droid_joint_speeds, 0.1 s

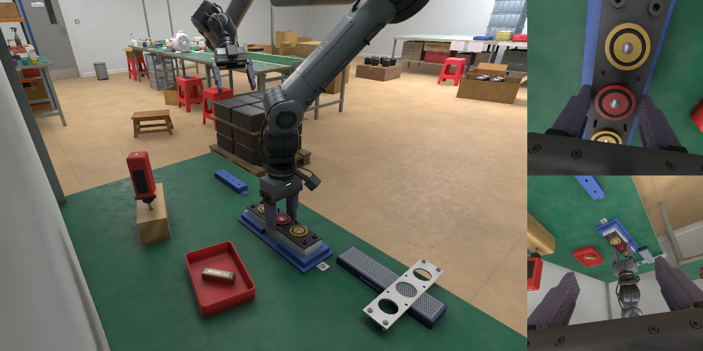R joints 24 27 -51 125 -71 -39 64, 304 54 312, 11 64 -76, -98 18 1, 94. L joints 51 58 -102 84 -43 -16 31, 356 411 58, 0 1 -100, 98 17 0, 57. Torso joints 642. Base. Camera 685 951 515, -41 -78 -47, -88 47 -2

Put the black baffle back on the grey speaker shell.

[0.00, 0.01, 0.00, 0.00, 0.00, 0.00, 0.00, 0.00, -0.01, -0.02, 0.01, -0.05, 0.00, 0.07, -0.02, 0.50, 0.000, 0.000, 0.000, 0.00]
